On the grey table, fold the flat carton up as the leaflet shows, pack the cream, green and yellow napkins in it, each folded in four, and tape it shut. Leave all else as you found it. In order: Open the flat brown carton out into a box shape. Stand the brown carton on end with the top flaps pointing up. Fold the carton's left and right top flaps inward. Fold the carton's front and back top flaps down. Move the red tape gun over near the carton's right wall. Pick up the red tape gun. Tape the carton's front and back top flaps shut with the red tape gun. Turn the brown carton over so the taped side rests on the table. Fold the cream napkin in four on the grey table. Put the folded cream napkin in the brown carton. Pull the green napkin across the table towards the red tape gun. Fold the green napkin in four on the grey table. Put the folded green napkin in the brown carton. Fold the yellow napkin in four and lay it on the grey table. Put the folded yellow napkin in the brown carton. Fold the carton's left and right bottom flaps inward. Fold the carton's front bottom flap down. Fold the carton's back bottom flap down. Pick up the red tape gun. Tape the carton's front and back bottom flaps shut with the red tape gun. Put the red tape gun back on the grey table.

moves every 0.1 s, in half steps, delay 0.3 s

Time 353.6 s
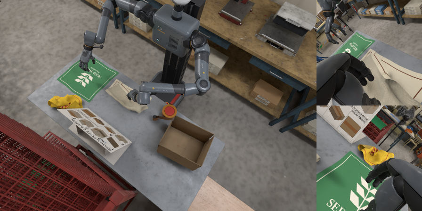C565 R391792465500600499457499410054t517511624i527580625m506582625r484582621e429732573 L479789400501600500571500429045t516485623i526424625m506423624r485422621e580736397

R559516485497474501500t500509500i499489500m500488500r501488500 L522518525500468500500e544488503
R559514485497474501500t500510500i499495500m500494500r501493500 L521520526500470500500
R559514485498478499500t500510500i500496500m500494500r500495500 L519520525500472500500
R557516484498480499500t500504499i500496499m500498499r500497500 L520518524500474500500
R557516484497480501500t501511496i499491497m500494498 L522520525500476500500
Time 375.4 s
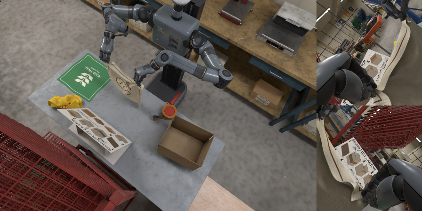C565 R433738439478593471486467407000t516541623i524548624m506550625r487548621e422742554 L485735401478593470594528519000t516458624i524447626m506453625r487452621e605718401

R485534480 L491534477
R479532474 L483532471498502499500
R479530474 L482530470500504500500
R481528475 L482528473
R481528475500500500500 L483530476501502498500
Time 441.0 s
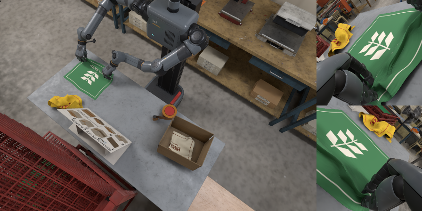C565 R365818501500600500463500407000t516535624i524549624m506550625r487548621e432724570 L418818464500600500585500553004t517464625i525438625m506448626r487452621e514742433

R500506500 Li499506500
Li499507499
R499508502 Lt500492498m500503499
Lt502482494i499510496m500506497
Lt503473489i499515493m500509496
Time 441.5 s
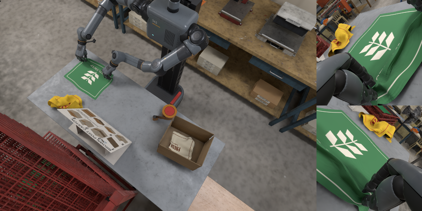C565 R365818501500600500463500407000t516536624i524549624m506550625r487548621e432724570 L418818464500600500585500553001t517464625i524446626m506448625r487452621e514742433

Lt504470487i499517492m500510495
hold
hold
R500506500 L501510498
hold
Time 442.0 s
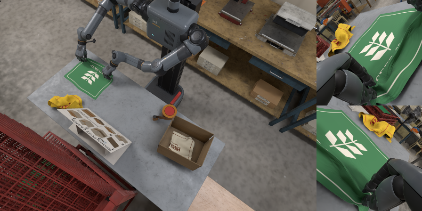C565 R365818501500600500463500407000t516536624i524549624m506550625r487548621e432724570 L418818464500600500585500553000t517461624i524446625m506448625r487452621e514742433

R497508501 L501508498
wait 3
R498508499
hold
L498508499
R498506499
L499508497
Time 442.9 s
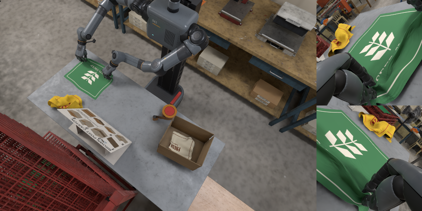C565 R365818500500600500463500407000t516536624i524549624m506550625r487548621e432724570 L418818464500600500585500553000t517461624i524447625m506448625r487452621e514742433

hold
R498508499
hold
hold
L498508496
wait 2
R498506499
R498508499
hold
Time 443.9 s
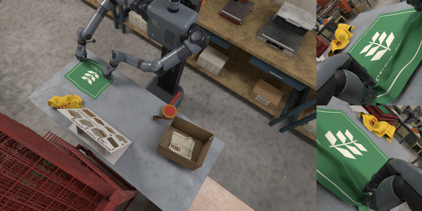C565 R365818500500600500463500407000t516536624i524549624m506549625r487548621e432725570 L418818464500600500585500553000t517461624i524447625m506448625r487452621e514742433

hold
L498508496
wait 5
R498502499 L499504497
R498496499 L498498496
R497488498 L498488496
R498478499 L499480497
R501474498 L501476498
R501476498 L501476498
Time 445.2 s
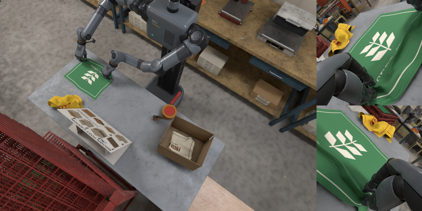C565 R364817500500600500463500407000t516536624i524549624m506549625r487548621e432723570 L417817463500600500585500553000t517461624i524447625m506448626r487452621e514742432

R498476499 L499476497e496486485
R497478498 L497478498e493480485
R498482499 L498482499e492480487
R498484499 L501484498e494482488
R500488500 L501488498e496488492
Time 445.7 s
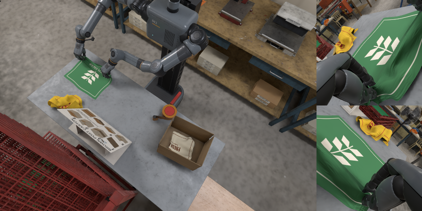C565 R364811499500600500463500407000t516536624i524549624m506549625r487548621e431719572 L417811463500600500585500553000t517461624i524447625m506448626r487452621e513739429

R500492500 L501492498e498494496
hold
L500500500
hold
hold
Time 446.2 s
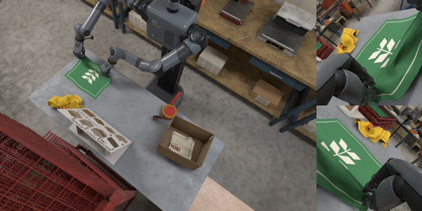C565 R364808499500600500462500407000t516536624i524549624m506549625r487548621e431717572 L417808463500600500585500553000t517461624i524446625m506448626r487452621e512736427

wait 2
Re506514502
Re518538505
R500498500e527556507
Re532564503
Re533566498
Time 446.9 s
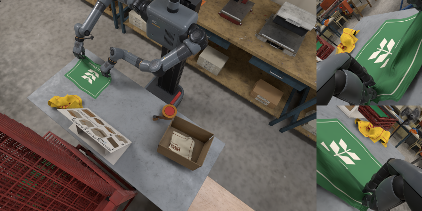C565 R364808499500600500463500407000t516536624i524549624m506549625r487548621e433721573 L417808463500600500585500553000t517461624i524446625m506448626r487452621e512736427

Re533566491
Re533566484
R498492496e524550483 L499492497
R496480495499500502500e510522492 L497480493499500502500
R494464491 L495464487e494478481
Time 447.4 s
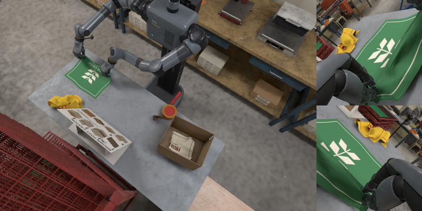C565 R364808499500600499462500407000t516536624i524549624m506549625r487548621e442738571 L417808463500600500585500553000t517461624i524446625m506448626r487452621e512736427

R495450487499500502500 L491450482499500502500e488458475
R491440482 L490440476496500502500e486446471
R492440480497500501500 L493440475e488440472
R491440477496500502500 L493440475497500501500e494450474
R491440477498500503500 L493440475496500502500e503472478
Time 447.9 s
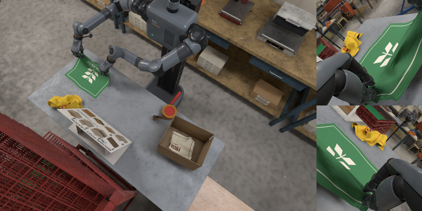C565 R363799497499600498462498407000t516536624i524549624m506549625r487548621e442739571 L415799460499600499585502553000t517461624i524446625m506448626r487452621e510728422

R494440477498500503500 L495440475496500502500e509484477
R495440475496500502500 L496440471496500502500e510480475
R497442473496500502500 L499442470496500502500e508474474
R498442472496500502500 L500444468496500502500e508470474
R500444468496500502500 L501444467
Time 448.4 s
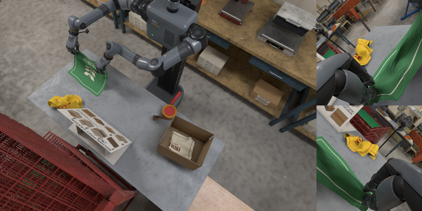C565 R361783490497600496462495408000t516536624i524549624m506549625r487548621e438735571 L413783453497600496585505553000t517461624i524446625m506448626r487452621e510719415

R502444465498500503500 L503446463496500502500
R503448461498500503500 L507448458
R506452456496498502500 L509454455496500502500
R510460451496500502500 L512460450496500502500
R515466447496500502500 L516464445496500502500
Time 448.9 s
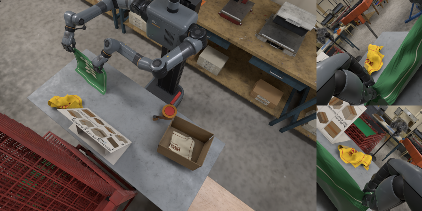C565 R360768482495600493462491408000t516536624i524549624m506549625r487548621e434732569 L413768444495600492585509552000t517461624i524446625m506448626r487452621e514712408

R519468448496500502500 L520468443e532478464
R522472447498500503500 L523472445499500502500e534480465
R526476445498500503500 L526474445496500502500e538486466
R529480444 L529480444496500502500e540490467
R529482444497500501500 L529482444e542488468
